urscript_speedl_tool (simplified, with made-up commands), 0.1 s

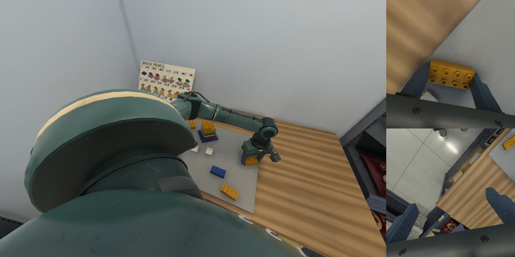R 326 185 -14, 0 100 0, -50 0 87, 110. L 271 548 360, 0 100 -1, -99 0 -10, 63. Base. Head 60 43. Camera 572, 0 69 73, 100 0 0

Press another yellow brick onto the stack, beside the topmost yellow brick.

right: speedl(in_tool([0.000, 0.000, 0.000, 0.00, 0.00, 0.00]), a=5)
right: rq_move(0)
left: speedl(in_tool([-0.015, 0.019, -0.110, 0.00, 0.00, 0.13]), a=5)
left: rq_move(133)
set_base([0.000, 0.000, 0.00])
set_head([0.00, 0.00])
